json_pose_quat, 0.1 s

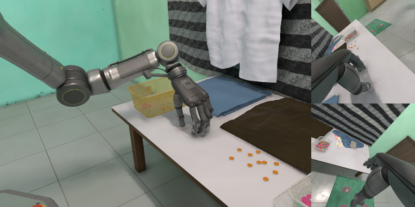R 567 -452 340, 0 0 -100, 100 0 0, 114, tips 18 -13 147, 25 124 148, 5 125 149, -15 125 145, -33 123 122. L 645 324 19, 0 0 -100, -37 93 0, 47, tips 18 -23 148, 25 -88 149, 5 -88 149, -15 -89 145, -33 -92 130. Camera 416 -403 454, 16 90 -41, 98 -21 -8
{"right": {"position": [0.567, -0.452, 0.340], "rotation": [0.001, -0.707, -0.707, 0.001], "gripper": 0.114, "thumb": [0.018, -0.013, 0.147], "index": [0.025, 0.124, 0.148], "middle": [0.005, 0.125, 0.149], "ring": [-0.015, 0.125, 0.145], "little": [-0.033, 0.123, 0.122]}, "left": {"position": [0.645, 0.324, 0.019], "rotation": [0.001, -0.191, 0.982, -0.002], "gripper": 0.047, "thumb": [0.018, -0.023, 0.148], "index": [0.025, -0.088, 0.149], "middle": [0.005, -0.088, 0.149], "ring": [-0.015, -0.089, 0.145], "little": [-0.033, -0.092, 0.130]}}

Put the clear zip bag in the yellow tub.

{"left": {"position": [0.644, 0.324, 0.016], "little": [-0.033, -0.091, 0.130]}}
